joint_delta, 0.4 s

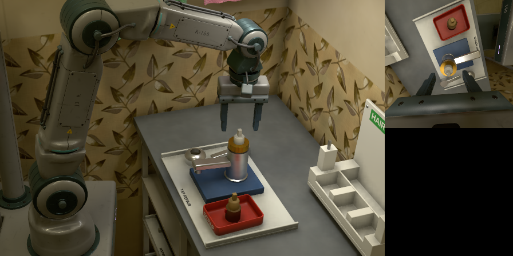R joints -16 9 4 102 -1 69 109, 469 145 1019, 0 0 -100, -100 -2 0, 64. Torso joints 410. Camera 268 -1086 1853, 6 82 -56, 100 -5 3

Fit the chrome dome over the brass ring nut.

R465461535520500518469502
